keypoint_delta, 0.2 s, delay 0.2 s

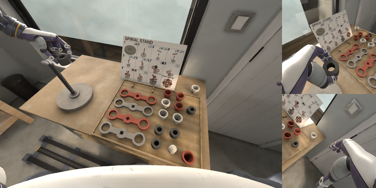R 450 245 178, 0 100 0, 0 0 100, 96, tips 15 -12 123, 21 106 124, 4 106 125, -13 107 122, -28 104 102. L -352 280 425, 38 86 -33, -65 0 -76, 40, tips 16 -19 124, 25 -73 125, 6 -73 125, -10 -42 56, -22 -41 51. Base. Head 0 52. Camera 594, 0 79 62, 100 0 0

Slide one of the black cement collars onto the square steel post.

R500500500 L456482517512500513490501493t503465489i497519495m500518494r500500501l501500500 B500500500
